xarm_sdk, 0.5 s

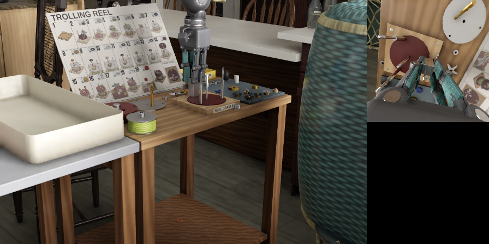R 644 -101 81, 0 1 -100, 100 -10 -1, 24. Camera -363 1101 473, 62 -71 -33, -75 -66 1
arm.set_servo_cartesian([644.0, -100.9, 80.9, -179.7, -0.8, 84.4])
arm.set_gripper_position(180)

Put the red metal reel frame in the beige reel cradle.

arm.set_servo_cartesian([643.5, -100.3, 80.7, -179.5, -0.9, 84.4])
arm.set_gripper_position(294)
